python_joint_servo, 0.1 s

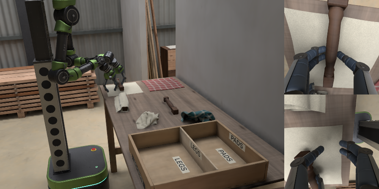R joints -36 -25 124 -24 -67 -141, 331 -88 37, 0 0 -100, -100 0 0, 39, tips 0 -28 145, 12 28 147, -12 28 146. L joints -34 -9 112 -23 -69 -144, 418 46 33, 0 0 -100, 100 1 0, 25, tips 0 21 145, 12 -22 147, -12 -22 147. Torso joints 704. Base. Camera 104 -1969 685, 23 91 -35, 97 -26 -4
right.servo_j([-0.636, -0.428, 2.169, -0.427, -1.177, -2.455])
right.gripper.move(0.039)
right.move_thumb(0.000, -0.028, 0.145)
right.move_index(0.012, 0.028, 0.147)
right.move_middle(-0.012, 0.028, 0.146)
left.servo_j([-0.586, -0.164, 1.948, -0.399, -1.204, -2.519])
left.gripper.move(0.025)
left.move_thumb(0.000, 0.021, 0.145)
left.move_index(0.012, -0.022, 0.147)
left.move_middle(-0.012, -0.022, 0.147)
torso.move(0.704)
base.move(0.000, 0.000, 0.000)

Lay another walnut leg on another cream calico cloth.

left.servo_j([-0.608, -0.148, 1.949, -0.409, -1.228, -2.505])
left.gripper.move(0.011)
left.move_thumb(0.000, 0.008, 0.140)
left.move_index(0.012, -0.009, 0.143)
left.move_middle(-0.012, -0.009, 0.143)
